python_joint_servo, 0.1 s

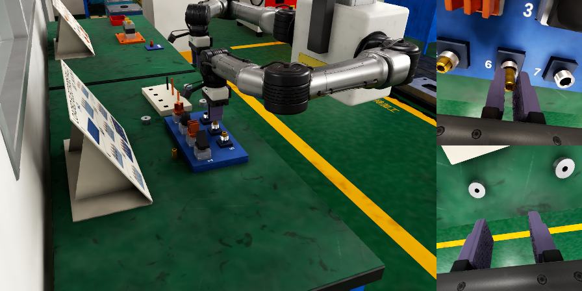R joints 94 89 -86 136 95 -95 55, 320 -390 150, 0 0 -100, -14 -99 0, 46. L joints 91 7 -95 101 90 -84 87, 423 -77 87, 0 0 -100, -14 -99 0, 14. Torso joints 268. Base. Camera 951 906 630, -42 -76 -51, -88 48 0
right.servo_j([1.634, 1.550, -1.502, 2.377, 1.664, -1.663, 0.968])
right.gripper.move(0.046)
left.servo_j([1.591, 0.121, -1.666, 1.768, 1.568, -1.475, 1.511])
left.gripper.move(0.014)
torso.move(0.268)
base.move(0.000, 0.000, 0.000)

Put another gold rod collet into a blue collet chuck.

left.servo_j([1.582, 0.120, -1.673, 1.766, 1.558, -1.468, 1.510])
left.gripper.move(0.000)
